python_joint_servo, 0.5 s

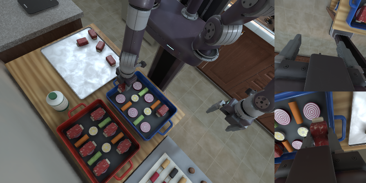R joints -34 36 36 88 0 18 34, 379 29 105, 2 1 -100, 0 -100 -1, 38. L joints 59 14 22 121 0 23 -58, 217 446 231, 0 0 -100, 1 -100 0, 94. Torso joints 865. Base. Camera 638 256 774, -38 -21 -90, -72 67 15
right.servo_j([-0.597, 0.635, 0.622, 1.542, 0.002, 0.322, 0.596])
right.gripper.move(0.038)
left.servo_j([1.023, 0.252, 0.377, 2.109, -0.007, 0.404, -1.004])
left.gripper.move(0.094)
torso.move(0.865)
base.move(0.000, 0.000, 0.000)

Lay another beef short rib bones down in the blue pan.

right.servo_j([-0.778, 0.891, 0.444, 1.205, 0.001, 0.545, 0.778])
right.gripper.move(0.035)
left.servo_j([1.023, 0.251, 0.377, 2.111, -0.006, 0.404, -1.006])
